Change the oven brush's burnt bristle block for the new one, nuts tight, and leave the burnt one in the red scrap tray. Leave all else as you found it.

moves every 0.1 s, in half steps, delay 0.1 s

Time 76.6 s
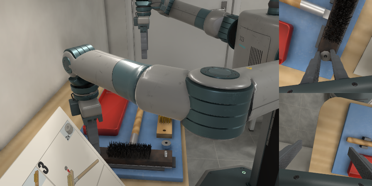C526 R504586531500600500495500400128e539542605 L465613391500600500537500407027e532546337

L502498498500490500500
L502498498500452500500
L502498498500410500500
L502498498500378500500
L502498498500362500500e497488506
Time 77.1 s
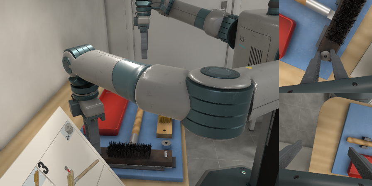C526 R504586531500600500495500400128e539542605 L465613391500600500553500415027e532546337

L502498498500354500500
L502498500500352500500
L502498500500350500500
L502498500500352500500
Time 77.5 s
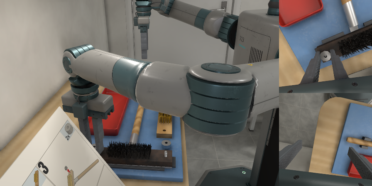C526 R504586531500600500495500400128e539542605 L465613391500600500596500473027e532544337

L502498498500352500500
L502498498500352500500
L502498498500350500500e500488504
L502498498500350500500
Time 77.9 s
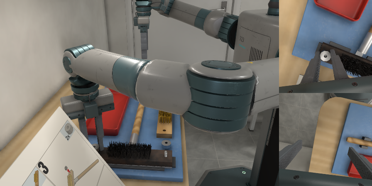C526 R504586531500600500495500400128e539542605 L465613391500600500587500549027e532543337

L502496498500350500500
L502496498500350500500
L502496498500350500500
L502496498500350500500e497486508
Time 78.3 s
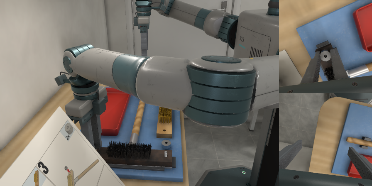C526 R504586531500600500495500400128e539542605 L465613391500600500527500596027e532541338

L502496498500352500500
L502496498500352500500
L502496498500352500500
L502496500500350500500e499482508
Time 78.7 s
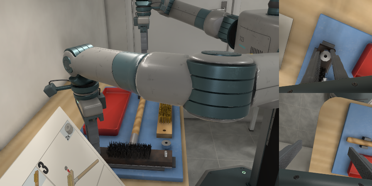C526 R504586531500600500495500400128e539542605 L465613391500600500451500587027e532539338

L502496500500350500500
L502496500500350500500
L502496498500352500500
L504496499500362500500
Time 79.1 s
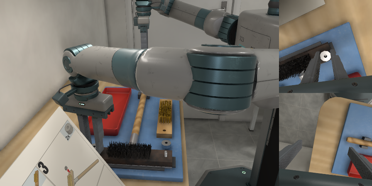C526 R504586531500600500495500400128e539542605 L465613391500600500404500526027e532536339

L504494499500400500500
L504492499500440500500
L502492500
hold
